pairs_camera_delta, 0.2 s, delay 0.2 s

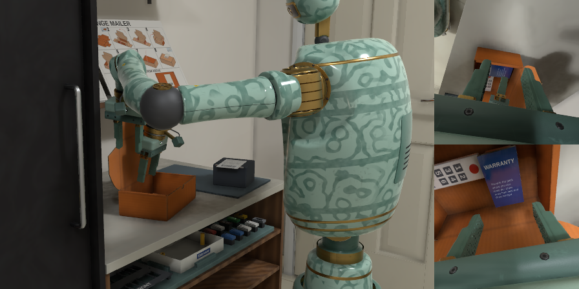R -209 89 1656, -22 94 27, -30 20 -93, 70. L -229 2 1449, -5 91 41, -95 -17 26, 44. Base. Camera 544, 1 -98 -21

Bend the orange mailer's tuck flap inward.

R: position x=+0 y=-10 z=-2 rotation rx=-0.4 ry=+0.1 rz=-0.3 | L: position x=+0 y=-10 z=-2 | base forward=+0 left=+0 turn_left=+0.0
